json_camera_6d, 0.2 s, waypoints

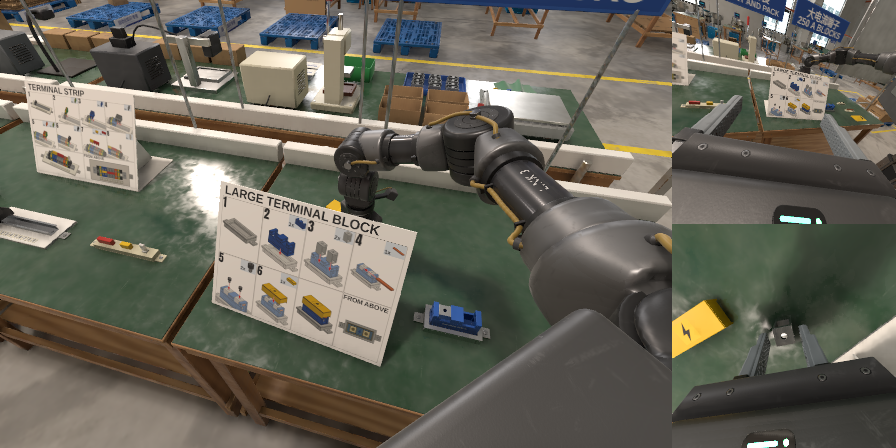R 73 41 862, 11 63 77, 58 58 -57, 42. L -530 207 267, 58 -51 63, 81 39 -44, 110. Head -29 46. Camera 1508, 0 -70 -72
{"right": {"position": [0.073, 0.041, 0.862], "rotation": [0.804, -0.512, 0.303, 0.584, 0.582, -0.565], "gripper": 0.042}, "left": {"position": [-0.530, 0.207, 0.267], "rotation": [0.023, -0.768, -0.640, 0.813, 0.387, -0.435], "gripper": 0.110}, "head": [-0.500, 0.799]}

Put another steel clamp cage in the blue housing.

{"right": {"position": [0.074, 0.041, 0.863], "rotation": [0.802, -0.513, 0.306, 0.588, 0.582, -0.562], "gripper": 0.014}, "left": {"position": [-0.530, 0.208, 0.266], "rotation": [0.022, -0.767, -0.641, 0.813, 0.387, -0.435], "gripper": 0.110}, "head": [-0.497, 0.798]}
